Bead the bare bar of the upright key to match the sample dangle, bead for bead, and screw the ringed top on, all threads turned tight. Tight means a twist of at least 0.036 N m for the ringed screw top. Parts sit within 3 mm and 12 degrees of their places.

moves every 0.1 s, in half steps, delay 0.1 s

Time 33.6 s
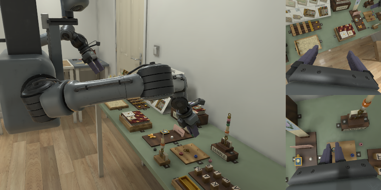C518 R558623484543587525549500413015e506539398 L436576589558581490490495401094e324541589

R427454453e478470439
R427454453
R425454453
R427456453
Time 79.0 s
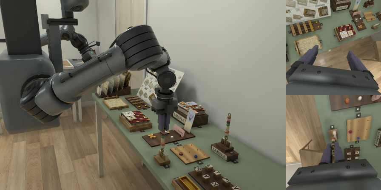C518 R522608461500600500594500535013e496518393 L436576589558581490490495401094e324541589

R500500500500602500500
R500500500500602500500
R500500500500602500500e497496503
R500500500500602500500e495488505
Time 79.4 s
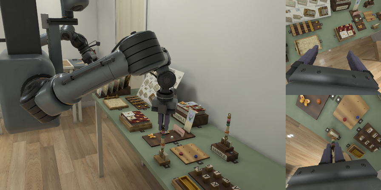C518 R522608461500600500587500450013e498520393 L436576589558581490490495401094e324541589

R500500500500602500500
R500500500500604500500e502504500
R500500500500604500500e495492503
R498500500500602500500
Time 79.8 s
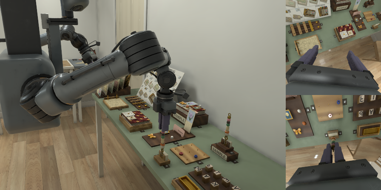C518 R522608461500600500535500406013e498520393 L436576589558581490490495401094e324541589

R498500500500602500500
R500500500500602500500e500498502
R500500500500602500500e495488503
R500500500500604500500
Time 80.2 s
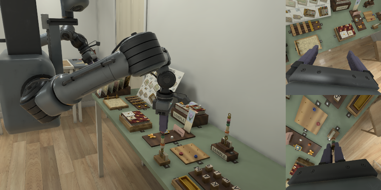C518 R522608461500600500451500413013e498520393 L436576589558581490490495401094e324541589

R500500500500604500500e502504499
R500500500500602500500e496492501
R500500500500602500500
R500500500500604500500e502506499
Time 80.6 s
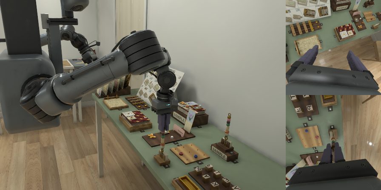C518 R522608461500600500407500464013e498520393 L436576589558581490490495401094e324541589

R500500500500604500500e496492501
R500500500500602500500
R500500500500602500500e503506497
R500500500500604500500
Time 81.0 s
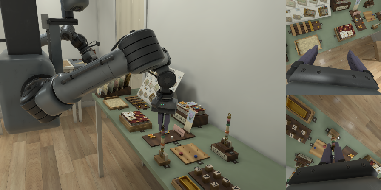C518 R522608461500600500409500541013e498520393 L436576589558581490490495401094e324541589

R500500500500598500500e500498500
R500500500500586500500e496490501
R500500500500560500500
R500500500500528500500
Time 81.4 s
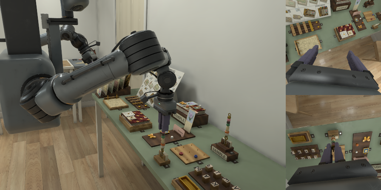C518 R522608461500600500460500591013e498520393 L436576589558581490490495401094e324541589

hold
hold
R500500500500500500510
R500500500500500500508
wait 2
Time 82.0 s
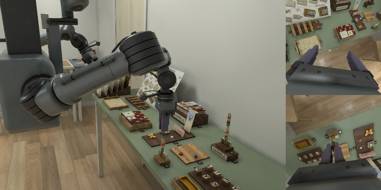C518 R522608461500600500471500596013e498521393 L436576589558581490490495401094e324541589

hold
hold
R500500500500494500500
R500500502500466500500
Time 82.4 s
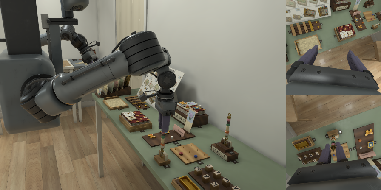C518 R522608461500600500471500596021e498521393 L436576589558581490490495401094e324541589

R500500502500436500500e493486504
R500500502500414500500
R500500500500404500500
R500500500500400500500e491484504
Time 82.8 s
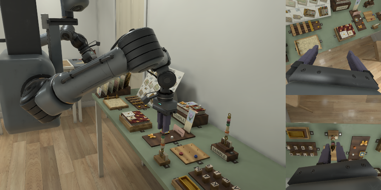C518 R522608461500600500427500568021e497518394 L436576589558581490490495401094e324541589

R500500500500396500500
R500500500500396500500
R500500500500398500500
R500500500500398500500
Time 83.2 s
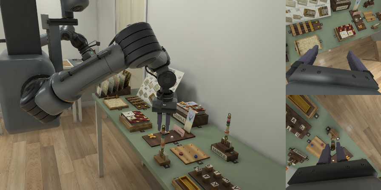C518 R522608461500600500400500506021e495516395 L436576589558581490490495401094e324541589

R500498500500398500500
R500500500500398500500e500498500
R500500500500398500500e505510495
R500500500500396500500
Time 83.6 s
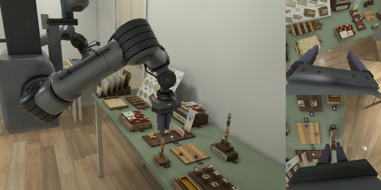C518 R521608461500600500431500427021e495515395 L436576589558581490490495401094e324541589

R500500498500396500500
R500500500500396500500e502502499
R500500500500398500500
R502500500500398500500e502502499
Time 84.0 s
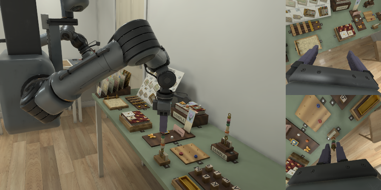C518 R521608461500600500504500400021e495515395 L436576589558581490490495401094e324541589

R500500500500398500500
R500500500500398500500
R500500500500396500500e500504498
R500500500500396500500
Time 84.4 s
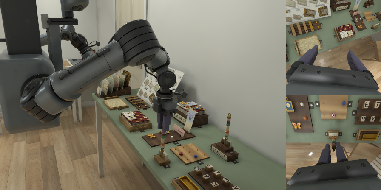C518 R522608461500600500573500432021e495515395 L436576589558581490490495401094e324541589

R500500500500398500500
R500498500500398500500e502502499
R500500500500398500500
R500500500500398500500
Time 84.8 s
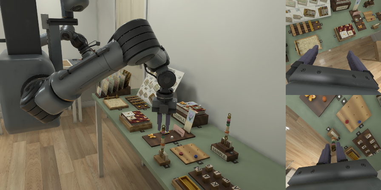C518 R521608461500600500600500503021e495515395 L436576589558581490490495401094e324541589

R500500500500398500500e500504498
R500500500500408500500e505512495
R500500500500424502500
R500498500500454500500
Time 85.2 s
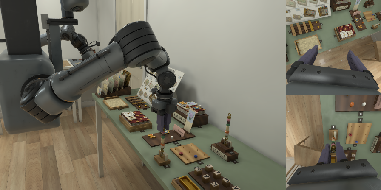C518 R521608461500600500573500569021e495515395 L436576589558581490490495401094e324541589

R500500500500484500500
hold
hold
R500500500500502500487
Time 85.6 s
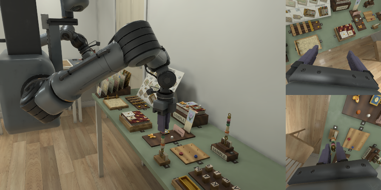C518 R521608461500600500563500578021e495515395 L436576589558581490490495401094e324541589

hold
R500500500500500500500
hold
hold
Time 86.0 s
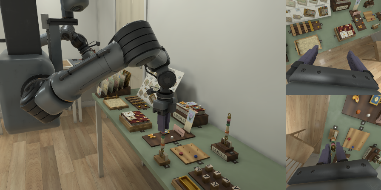C518 R521608461500600500563500578021e495515395 L436576589558581490490495401094e324541589

hold
R500500500500506500500
R500500498500532500500
R500500498500562500500
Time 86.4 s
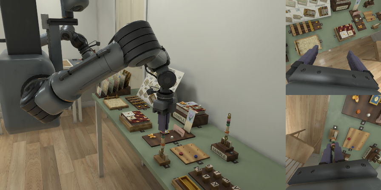C518 R521608461500600500564500576013e495515395 L436576589558581490490495401094e324541589

R500500498500586500500
R500500498500598500500
R500500500500602500500e507510498
R500500500500602500500
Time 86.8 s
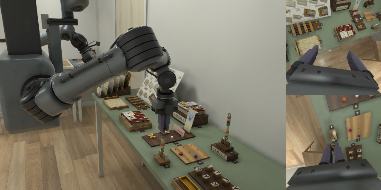C518 R522608461500600500596500527013e497519393 L436576589558581490490495401094e324541589

R500500500500602500500
R500500500500602500500e502506500
R500500500500602500500e495492505
R500500500500602500500
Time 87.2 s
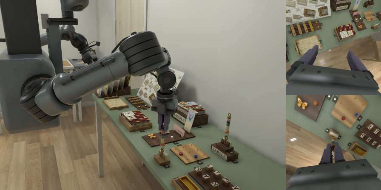C518 R522608461500600500587500451013e498521393 L436576589558581490490495401094e324541589

R500500500500602500500e504506499
R500500500500604500500e497492503
R500500500500604500500
R500500500500602500500e502506500
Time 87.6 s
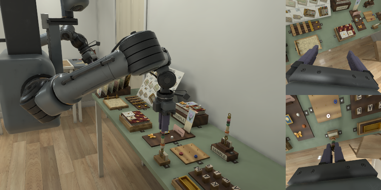C518 R522608461500600500527500404013e498520393 L436576589558581490490495401094e324541589

R500500500500602500500e500498502
R500500500500602500500e497492503
R500500500500602500500
R500500500500604500500e504510499
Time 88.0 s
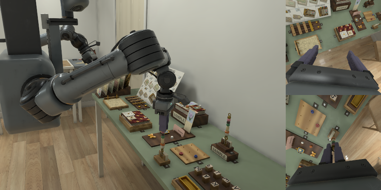C518 R522608461500600500443500418013e498520393 L436576589558581490490495401094e324541589

R500500500500604500500e498494501
R500500500500602500500e498492501
R500500500500602500500
R500500500500604500500e500502500
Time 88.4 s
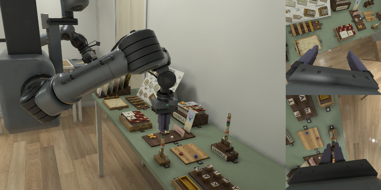C518 R522608461500600500402500482013e498521393 L436576589558581490490495401094e324541589

R500500500500604500500e496492501
R500500500500602500500
R500500500500604500500e505510495
R500500500500602500500e499500498
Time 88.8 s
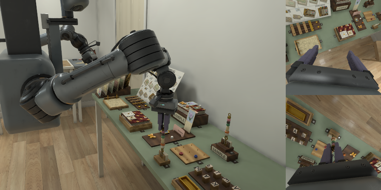C518 R522608461500600500418500557014e498521393 L436576589558581490490495401094e324541589

R500500500500592500500e496492501
R500500500500578500500
R500500500500546500500
hold
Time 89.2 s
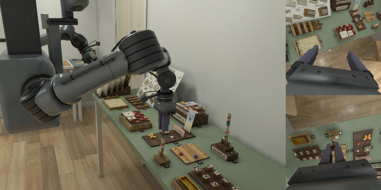C518 R522608461500600500464500593014e498521393 L436576589558581490490495401094e324541589

hold
R500500500500500500510
R500500500500500500508
hold
hold
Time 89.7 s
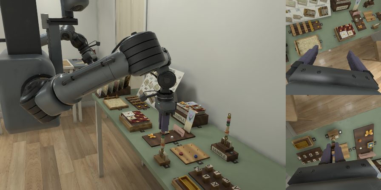C518 R522608461500600500470500595013e498521393 L436576589558581490490495401094e324541589

hold
hold
hold
hold
hold
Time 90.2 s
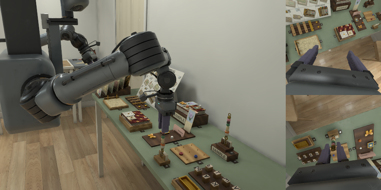C518 R522608461500600500470500595021e498521393 L436576589558581490490495401094e324541589

hold
hold
R500478500500500500518
R500452500e484472498
R502432500e470450503
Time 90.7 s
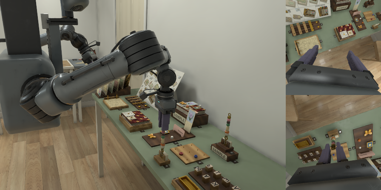C518 R521604461500600500470500595021e498520393 L436576589558581490490495401094e324541589

R500426500e466448504
R500434500e472460503
R500452500e478468505
R500476500e485480502
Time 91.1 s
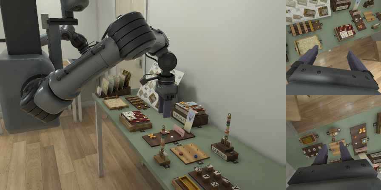C518 R522590461500600500470500595039e491510393 L436576589558581490490495401094e324541589

R500494500
hold
R500500500
hold
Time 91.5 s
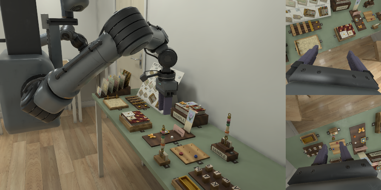C518 R522588461500600500470500595039e490508394 L436576589558581490490495401094e324541589

hold
hold
hold
hold
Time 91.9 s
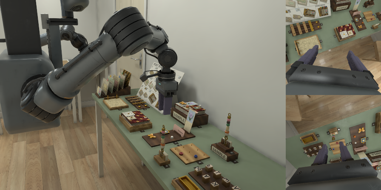C518 R522588461500600500470500595039e490508394 L436576589558581490490495401094e324541589

hold
hold
hold
hold
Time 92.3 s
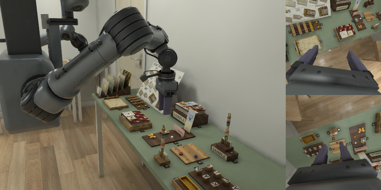C518 R522588461500600500470500595039e490508394 L436576589558581490490495401094e324541589

done
